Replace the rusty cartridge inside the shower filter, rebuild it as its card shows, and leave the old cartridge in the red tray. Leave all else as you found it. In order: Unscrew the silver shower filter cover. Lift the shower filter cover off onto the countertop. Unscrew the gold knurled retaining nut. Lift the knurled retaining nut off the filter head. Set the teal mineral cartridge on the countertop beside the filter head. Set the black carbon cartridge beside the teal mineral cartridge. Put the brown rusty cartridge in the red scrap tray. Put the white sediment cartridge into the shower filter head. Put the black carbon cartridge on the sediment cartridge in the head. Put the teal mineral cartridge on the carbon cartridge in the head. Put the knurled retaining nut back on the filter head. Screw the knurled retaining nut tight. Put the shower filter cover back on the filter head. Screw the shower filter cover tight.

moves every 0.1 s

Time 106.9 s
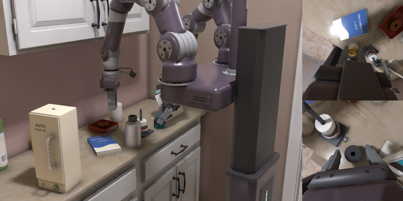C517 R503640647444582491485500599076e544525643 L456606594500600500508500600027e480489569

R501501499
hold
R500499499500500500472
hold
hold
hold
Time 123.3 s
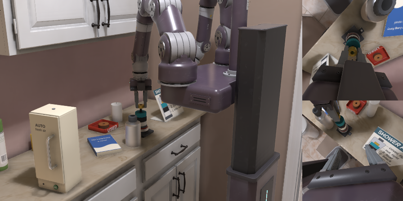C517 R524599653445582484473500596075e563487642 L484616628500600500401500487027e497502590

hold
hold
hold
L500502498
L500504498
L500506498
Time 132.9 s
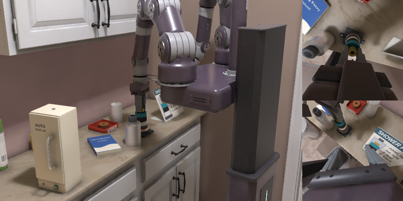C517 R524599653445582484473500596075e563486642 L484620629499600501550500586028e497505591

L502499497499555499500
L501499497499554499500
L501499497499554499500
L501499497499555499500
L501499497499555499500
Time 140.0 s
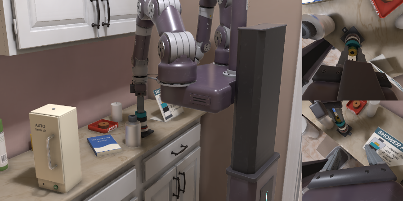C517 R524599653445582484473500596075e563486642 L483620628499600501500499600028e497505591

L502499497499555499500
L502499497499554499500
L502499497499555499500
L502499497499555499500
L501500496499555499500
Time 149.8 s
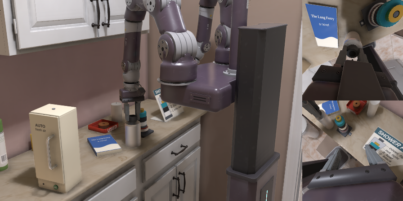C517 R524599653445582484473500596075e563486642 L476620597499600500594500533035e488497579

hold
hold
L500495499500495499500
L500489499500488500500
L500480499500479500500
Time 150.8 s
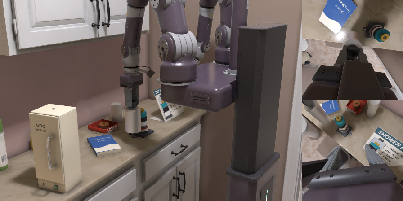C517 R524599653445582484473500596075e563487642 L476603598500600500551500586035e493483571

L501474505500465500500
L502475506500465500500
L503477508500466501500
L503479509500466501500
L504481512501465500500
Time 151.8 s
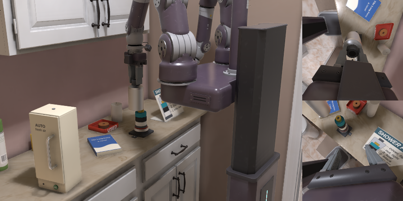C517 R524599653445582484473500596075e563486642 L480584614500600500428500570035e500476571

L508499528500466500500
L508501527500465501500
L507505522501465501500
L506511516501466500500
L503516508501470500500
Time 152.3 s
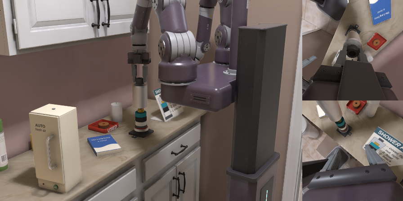C517 R524599653445582484473500596075e563486642 L484587627500600499401500512035e501483580

L501519501501475501500
L500516498501485500500
L500511498500495500500
L500505498500499500500
hold
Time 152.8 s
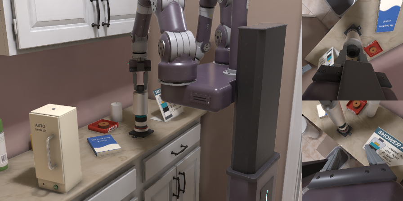C517 R524599653445582484473500596075e563486642 L484595628500600500401500487035e500487583

hold
L500504498
L500510499
L500517499
L501521498
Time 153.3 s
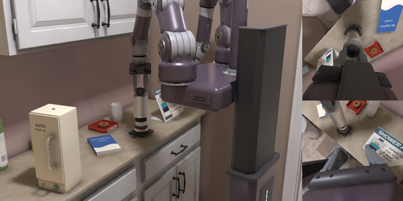C517 R524599653445582484473500596075e563486642 L484599628500600500401500487035e499490585

L501521498
L500519498
L500514498
L500508498
L500506498
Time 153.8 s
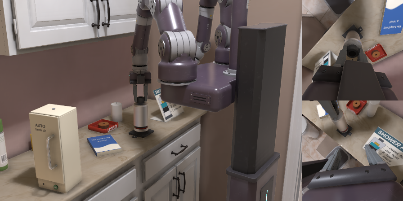C517 R524599653445582484473500596075e563486642 L484609628500600500401500487035e498497588

L500504498
L501502498
hold
L500501499
hold
L500501498500504500500
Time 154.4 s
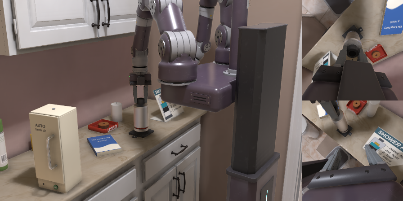C517 R524599653445582484473500596075e563487642 L484610628500600500401500487035e498497589

L500501499500523500500
L500501499500544500500
L500501499500554500500
L500501499500555499500
L501501499500556499500
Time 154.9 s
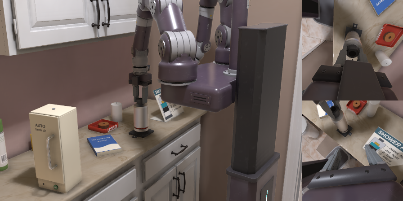C517 R524599653445582484473500596075e563487642 L484610628499600500419499559035e498497589

L501501499500555499500
L501501498500555499500
L501501498500556499500
L501501498500556499500
L501501498500556498500
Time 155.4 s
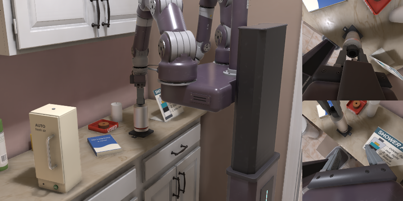C517 R524599653445582484473500596075e563487642 L484610628499600501500499600035e498497589

L501501498499556498500
L501501498499555499500
L501501498499555499500
L501501498499556499500
L501501498499555499500
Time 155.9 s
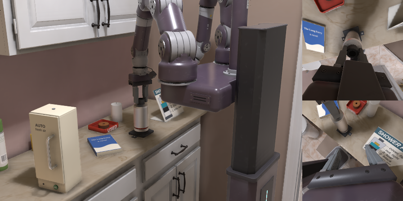C517 R524599653445582484473500596075e563487642 L484610628500600501591500541035e498497589

L501501498499556499500
L501501498499556499500
L501501498499556499500
L500501498499556499500
L500501498499556500500
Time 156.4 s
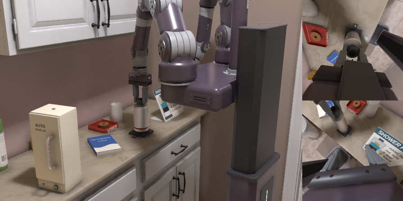C517 R524599653445582484473500596075e563487642 L484610628500600501581501442035e498498589

L500501498499556500500
L500501498499556500500
L500501498499556500500
L500501498499555500500
L500501498499556500500
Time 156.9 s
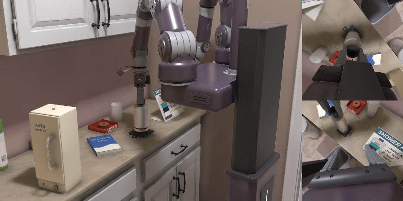C517 R524599653445582484473500596075e563487642 L484610628500600501491501400035e498498589

L500500498499556500500
L500500498499556500500
L500500498499552500500
L500500498500533500500
hold
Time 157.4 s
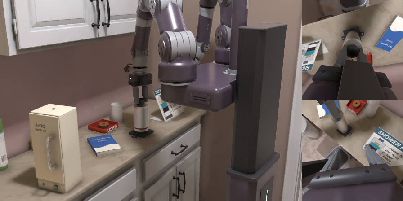C517 R524599653445582484473500596075e563486642 L484610628500600500417500444035e498498589

hold
hold
L500501498499500500514
hold
hold
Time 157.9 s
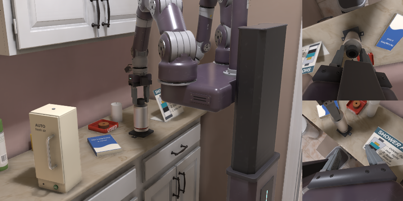C517 R524599653445582484473500596075e563487642 L484611628500600499415500448049e498498589

hold
L501499499500487501500
L501499499500465501500
L500499498500450500500
L500499498500445500500
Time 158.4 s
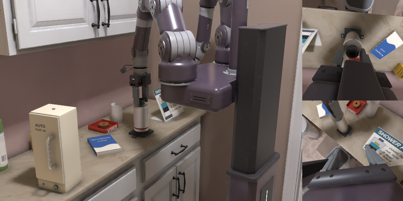C517 R524599653445582484473500596075e563486642 L484611628500600499438499422049e498498589

L500499499500446501500
L500499499500446501500
L500499499500445501500
L500499498500444501500
L501499498500445500500
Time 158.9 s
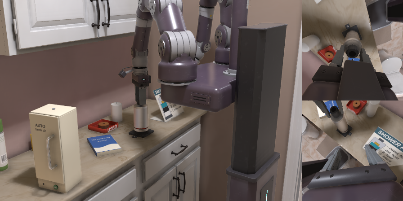C517 R524599653445582484473500596075e563486642 L484611628500600499546500411049e498498589

L500499499500445500500
L500499499500445500500
L500499499500446501500
L500499498500445501500
L501499498500445500500
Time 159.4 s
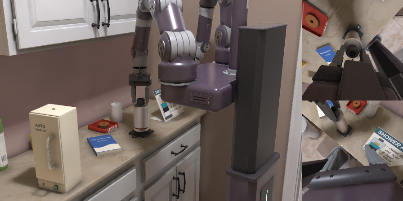C517 R524599653445582484473500596075e563486642 L484610628500600500600500495049e498498589

L500499499500445500500
L500499499500446500500
L500499499500445500500
L500499498500444501500
L500499498500445501500
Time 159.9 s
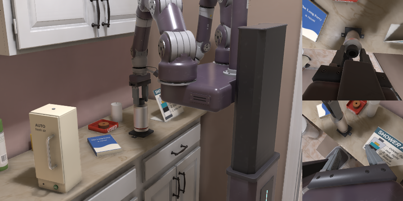C517 R524599653445582484473500596075e563486642 L484610628500600500554500584049e498498589

L501499499500445500500
L500499499500445500500
L500499499500445501500
L500499498500446501500
L500499498500446500500
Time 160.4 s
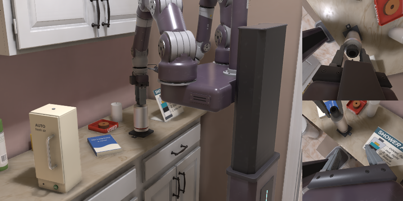C517 R524599653445582484473500596075e563486642 L484610628500600500454500589049e498498589

L500499499500445500500
L500499499500445501500
L500499498500445501500
L500499498500445501500
L500499499500457501500
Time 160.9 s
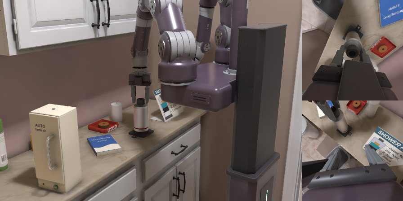C517 R524599653445582484473500596075e563486642 L484610628500600500400500505049e498498589

L501499499500480500500
hold
hold
L500499498500500500479
hold
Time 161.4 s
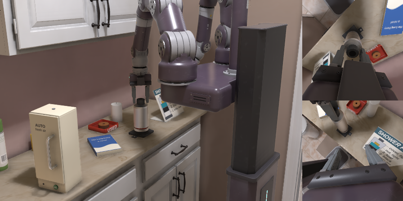C517 R524599653445582484473500596075e563486642 L484610628500600499401500487036e498498589

hold
hold
L500500499501513500492
L500500499501535500500
L500500499501550500500
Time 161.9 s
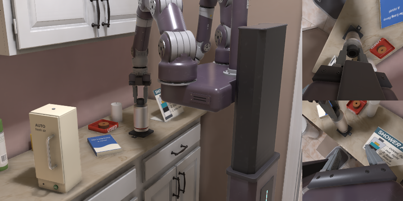C517 R524599653445582484473500596075e563486642 L484610628499600500402500521035e498498589

L500500499501555499500
L501500499501556499500
L501500499501555499500
L501500499500554499500
L501500499500555498500
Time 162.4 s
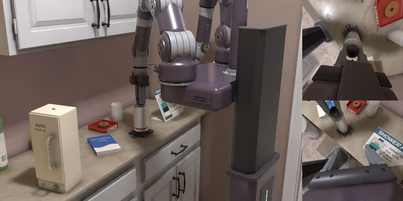C517 R524599653445582484473500596075e563486642 L484610628498600500469499595035e498498589

L501500498500555498500
L501500498500555498500
L501500498499555498500
L501500498499555498500
L501500498499555498500
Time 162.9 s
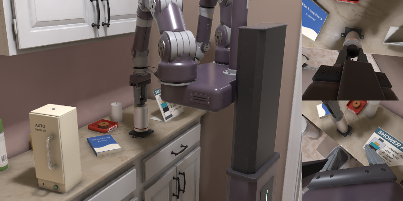C517 R524599653445582484473500596075e563486642 L484610628499600501559500581035e498498589

L501500498499555498500
L501500498499555499500
L501500498499555499500
L501500498498555499500
L501500498498554499500
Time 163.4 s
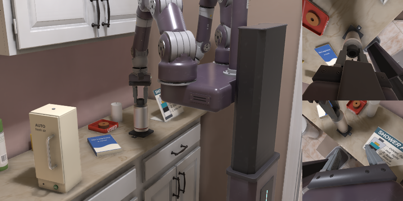C517 R524599653445582484473500596075e563486642 L484610628500600501598500479035e498498589

L501500498499555499500
L500500498499555499500
L500500498499555499500
L500500498499555499500
L500500498499556500500
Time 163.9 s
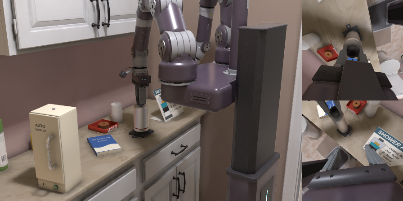C517 R524599653445582484473500596075e563486642 L484611628500600501531501405035e498498589

L500500498499555500500
L500500498499555500500
L500500498499555500500
L500500498499555500500
L500500498499555500500
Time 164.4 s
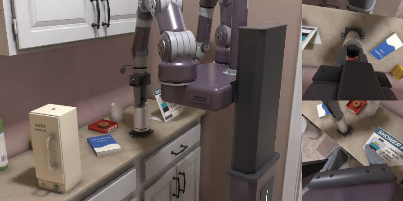C517 R524599653445582484473500596075e563487642 L484611628500600501433500426035e498498589

L500500498499542500500
L500500498499520500500
hold
L500500498499501500500
hold
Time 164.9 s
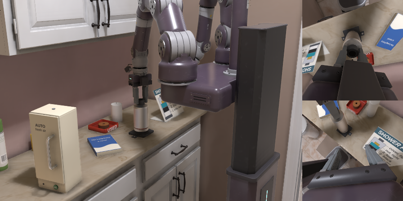C517 R524599653445582484473500596075e563487642 L484611628500600500415500448035e498498589

hold
L500500498499499500514
hold
hold
hold
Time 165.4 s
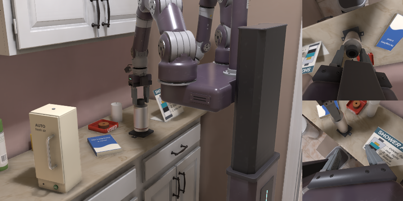C517 R524599653445582484473500596075e563486642 L484611628500600500415500447049e498498589

L501499499500488500500
L500499499500465501500
L500499499500450501500
L500499499500446500500
L500499498500445500500
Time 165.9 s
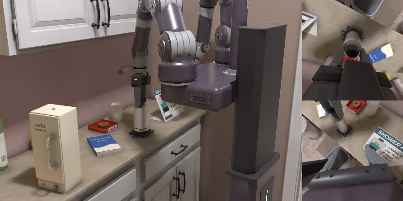C517 R524599653445582484473500596075e563486642 L484611628500600500475500403049e498498589

L500499498500444501500
L501499498500446501500
L501499499500445500500
L500499499500445500500
L500499499500445500500
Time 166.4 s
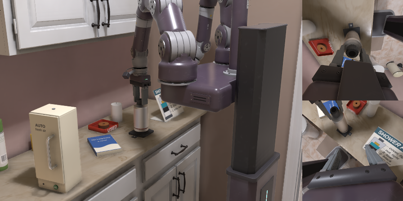C517 R524599653445582484473500596075e563486642 L484611628500600500571500430049e498498589

L500499499500446500500
L500499498499445501500
L500499498499445501500
L500499499500445500500
L500499499501445500500
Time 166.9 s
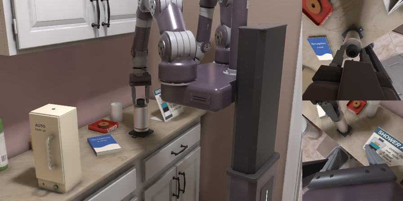C517 R524599653445582484473500596075e563486642 L484611628501600500596499527049e498498589

L500499499500445501500
L500499498500446500500
L501499499500445500500
L500499499500445501500
L500499499500445501500
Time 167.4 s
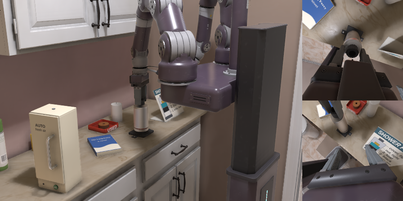C517 R524599653445582484473500596075e563486642 L484611628500600500525500597049e498498589

L500499498500446500500
L500499498500446500500
L500500498500444501500
L500500499500445501500
L501499499500445501500
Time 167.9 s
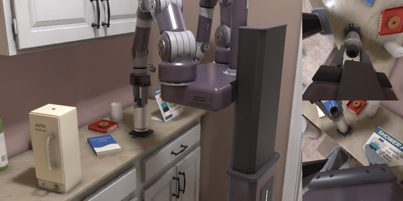C517 R524599653445582484473500596075e563486642 L484611628500600500429500571049e498498589

L500499499500446501500
L500499498501445500500
L500499498501444500500
L500499498500457501500
L500499499500480501500
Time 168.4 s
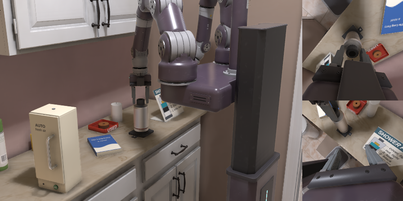C517 R524599653445582484473500596075e563486642 L484611628499600500401499488049e498498589

L501499499500495500500
hold
L500499499500501500479
hold
hold
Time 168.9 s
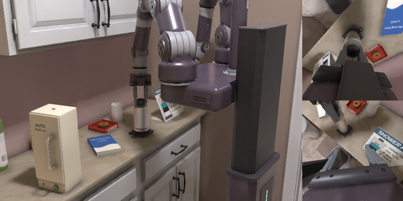C517 R524599653445582484473500596075e563486642 L484611628500600500401500487035e498498589

hold
L500499498500512500492
L500499498500534500500
L500499499500550500500
L500499499500554499500
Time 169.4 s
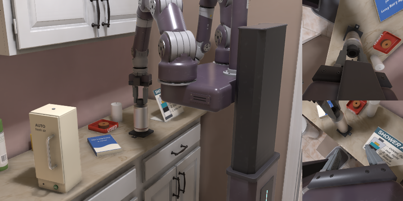C517 R524599653445582484473500596075e563486642 L484611628499600500409499541035e498498589

L500499499500555499500
L501499499500556499500
L501499498500555499500
L501499498500555498500
L501499498500555498500
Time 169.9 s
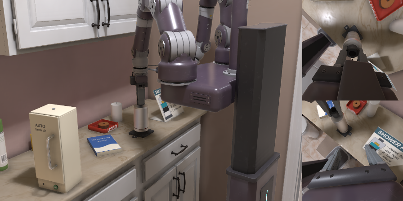C517 R524599653445582484473500596075e563486642 L484611628499600501490499599035e498498589

L501499498499555498500
L501499498499555498500
L501499498499555499500
L501499498499555499500
L501499498499555499500
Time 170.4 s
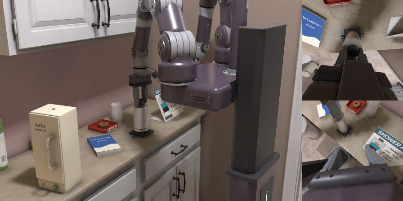C517 R524599653445582484473500596075e563486642 L484611628500600501581500559035e498498588

L501499498499556499500
L501500498499555499500
L501500498499555499500
L501500498499555499500
L501500498499555499500
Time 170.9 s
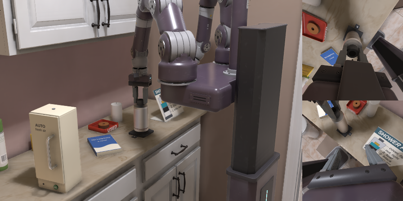C517 R524599653445582484473500596075e563486642 L484611628500600501595500470035e498498589

L500500498499556500500
L500500498499555500500
L500500498499556500500
L500500498499556500500
L500500498499555500500
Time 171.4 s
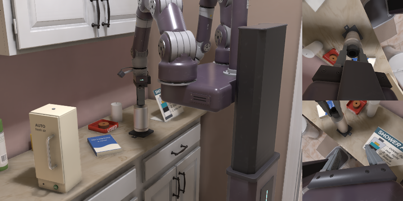C517 R524599653445582484473500596075e563486642 L484611628500600501521501402035e498498589

L500500498499555500500
L500500498499554500500
L500500498499555500500
L500500498499555500500
L500500498499543500500
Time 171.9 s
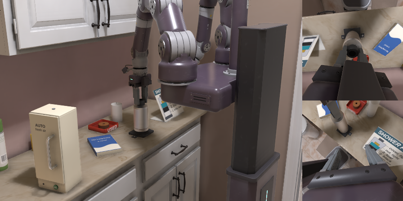C517 R524599653445582484473500596075e563486642 L484611628500600500421500439035e498499589

L500500498499521500500
hold
hold
L500500498499500500514
hold
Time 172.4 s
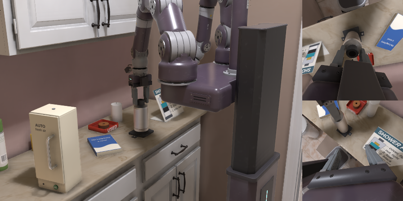C517 R524599653445582484473500596075e563486642 L484611628500600500415500448049e498499589

L500499499
hold
L501499498500496500500
L500499498500477500500
L500499499500456501500
